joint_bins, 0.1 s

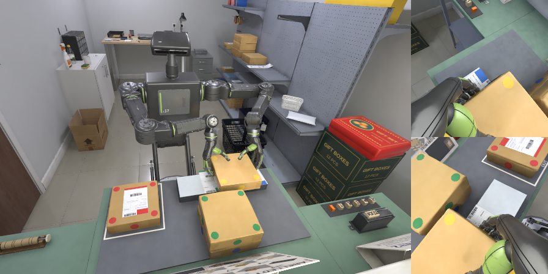R joints 83 -10 -92 94 -122 95 15, 403 185 940, 35 62 -70, 24 -79 -57, 88, tips 15 -1 124, 21 102 124, 4 102 125, -13 100 121, -27 96 107. L joints 89 89 -98 129 -112 62 -47, 407 325 941, 32 -63 -70, -28 -77 57, 88, tips 15 1 124, 21 -102 124, 4 -102 124, -13 -100 121, -27 -95 107. Torso joints 417. Base. Camera 1087 -100 1612, -79 23 -57, 24 97 6

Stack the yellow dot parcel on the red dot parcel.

128 128 128 128 128 128 128 190 128 128 128 128 127 128 128 127 128 128 128 128 128 128 128 128 128 128 128 128 128 128 191 128 128 128 128 129 128 128 129 128 128 129 128 128 128 128 128 128 128 128
